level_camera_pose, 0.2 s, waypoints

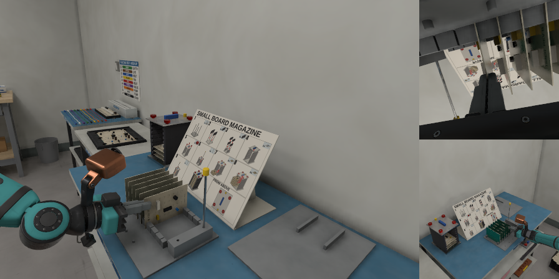R -157 378 549, 76 17 63, -64 -2 77, 1. Base. Camera 463, 1 32 95, 100 -4 0
R461595387576517563436498577001 B500500500

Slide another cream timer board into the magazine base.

R460594387576517563436498577000
